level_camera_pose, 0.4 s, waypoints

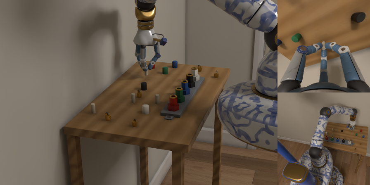R 10 578 1644, -1 100 0, -97 -1 -24, 9, tips 0 -12 147, 10 6 147, -11 6 146. Base. Camera 625, -1 38 92, 100 3 0
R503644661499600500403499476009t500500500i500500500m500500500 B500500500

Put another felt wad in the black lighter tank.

R515633651499600500403499476000t500516491i480489486m520489486
